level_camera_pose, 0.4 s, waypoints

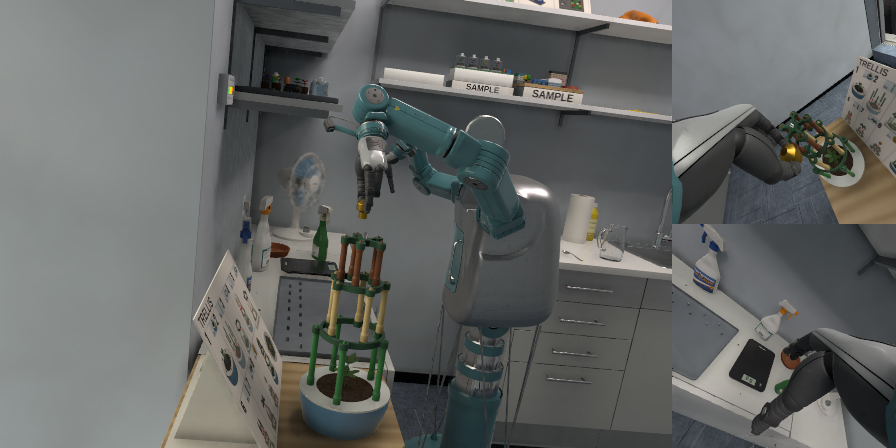R 179 259 1992, 0 100 0, -100 0 8, 96, tips 15 -12 123, 21 106 124, 4 106 125. L 80 179 1097, 0 100 1, -22 -1 97, 14, tips 15 -27 124, 15 -66 125, 6 -45 63. Base. Camera 607, 2 20 98, 99 -12 0
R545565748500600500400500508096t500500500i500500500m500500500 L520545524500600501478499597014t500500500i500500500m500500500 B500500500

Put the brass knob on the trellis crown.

L520544522500600500478500597000t501489497i501510497 B500499500
